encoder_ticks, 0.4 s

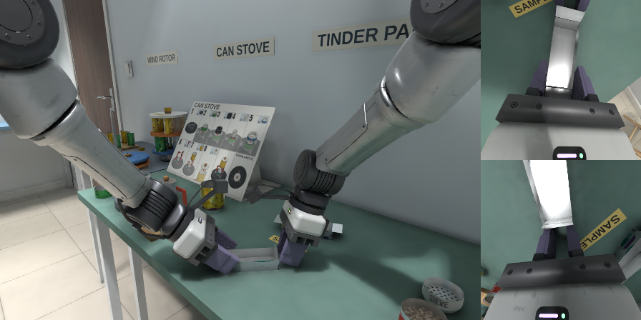R joints -38 -5 -16 84 5 -47 90, 32 -52 20, -4 29 -96, 99 11 0, 21. L joints -34 11 -24 73 81 -37 53, 17 67 24, 10 -76 -64, -99 -12 0, 43. Torso joints 656. Base. Camera -458 16 351, 96 5 -28, 5 -100 -1
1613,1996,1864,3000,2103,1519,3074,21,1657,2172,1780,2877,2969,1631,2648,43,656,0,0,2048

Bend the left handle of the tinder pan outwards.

1588,2065,1839,3095,2300,1472,3008,21,1658,2170,1780,2875,2971,1631,2645,33,656,0,0,2048
